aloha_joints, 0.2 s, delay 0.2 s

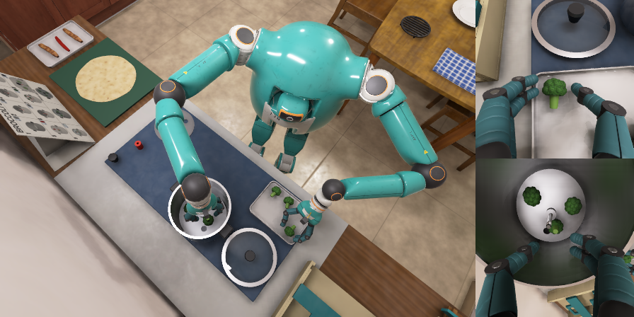R joints 99 48 -73 71 -85 87 90, 595 -155 169, 7 6 -100, -69 72 0, 47, tips 0 -33 146, 12 32 147, -12 32 146. L joints 65 64 -66 118 -139 55 -38, 524 146 48, 57 -28 -77, -47 -88 -2, 50, tips 0 34 146, 12 -33 146, -12 -33 147. Torso joints 466. Base. Camera 731 -32 1028, -39 -10 -92, -33 94 4
[1.138, 1.121, -1.146, 2.064, -2.421, 0.951, -0.662, 0.40, 0.000, 0.034, 0.146, 0.012, -0.033, 0.146, -0.012, -0.033, 0.147, 1.732, 0.842, -1.276, 1.239, -1.492, 1.514, 1.572, 0.38, 0.000, -0.033, 0.146, 0.012, 0.032, 0.147, -0.012, 0.032, 0.146, 0.466, 0.000, 0.000, 0.000]

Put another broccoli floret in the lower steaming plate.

[1.138, 1.121, -1.147, 2.063, -2.421, 0.951, -0.662, 0.40, 0.000, 0.035, 0.146, 0.012, -0.033, 0.146, -0.012, -0.033, 0.147, 1.723, 0.832, -1.280, 1.228, -1.495, 1.510, 1.554, 0.38, 0.000, -0.032, 0.146, 0.012, 0.031, 0.147, -0.012, 0.031, 0.146, 0.466, 0.000, 0.000, 0.000]
